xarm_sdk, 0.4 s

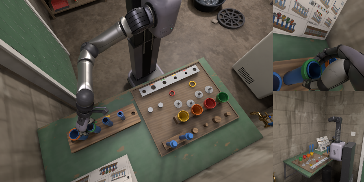R 376 -605 168, 2 2 -100, 53 -85 0, 43, tips 13 9 105, 20 64 106, 5 64 105, -8 36 47. Base. Camera 570 -426 869, -33 15 -93, 49 87 -3
arm.set_servo_cartesian([376.2, -605.1, 167.7, -179.7, -1.7, 32.0])
arm.set_gripper_position(448)
arm.move_thumb(13.2, 9.2, 104.5)
arm.move_index(20.4, 64.1, 105.5)
arm.move_middle(5.3, 64.5, 105.3)
arm.move_ring(-8.2, 36.0, 47.1)
base.move(0.0, 0.0, 0.0)

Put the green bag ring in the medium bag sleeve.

arm.set_servo_cartesian([376.6, -605.1, 166.3, -179.7, -1.7, 32.0])
arm.set_gripper_position(438)
arm.move_thumb(13.2, 8.0, 104.5)
arm.move_index(20.4, 64.6, 105.5)
arm.move_middle(5.4, 65.0, 105.2)
arm.move_ring(-8.2, 35.5, 47.5)
base.move(0.1, 0.1, 0.0)
